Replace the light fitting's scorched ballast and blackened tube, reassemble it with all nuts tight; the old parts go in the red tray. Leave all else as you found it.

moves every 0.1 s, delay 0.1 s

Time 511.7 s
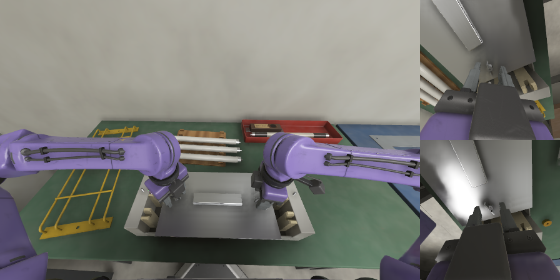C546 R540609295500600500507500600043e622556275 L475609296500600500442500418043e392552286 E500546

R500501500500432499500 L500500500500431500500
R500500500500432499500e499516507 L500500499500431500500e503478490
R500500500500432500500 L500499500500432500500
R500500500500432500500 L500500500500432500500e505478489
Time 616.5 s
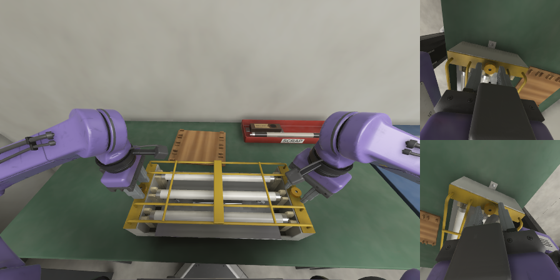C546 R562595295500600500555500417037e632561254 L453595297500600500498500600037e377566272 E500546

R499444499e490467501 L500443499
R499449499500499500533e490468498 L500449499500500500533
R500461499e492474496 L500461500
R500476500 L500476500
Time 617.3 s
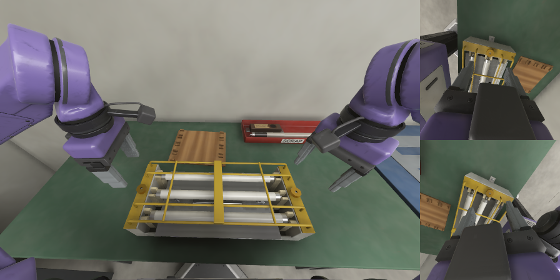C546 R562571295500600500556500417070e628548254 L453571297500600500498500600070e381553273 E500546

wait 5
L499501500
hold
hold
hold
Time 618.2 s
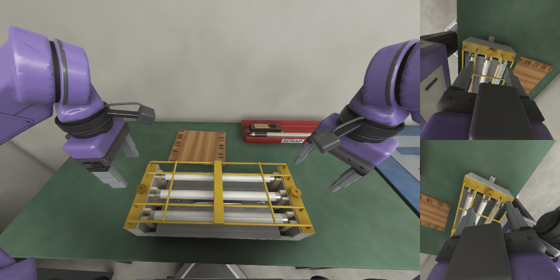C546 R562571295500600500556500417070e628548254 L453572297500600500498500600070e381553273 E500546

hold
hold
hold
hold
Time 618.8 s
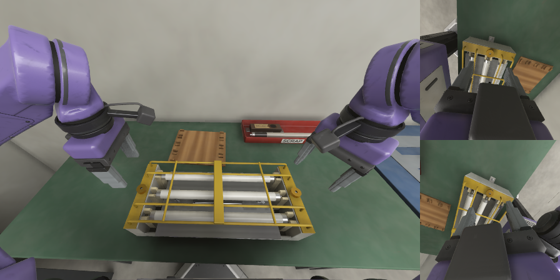C546 R562571295500600500556500417070e628548254 L453572297500600500498500600070e381553273 E500546

done
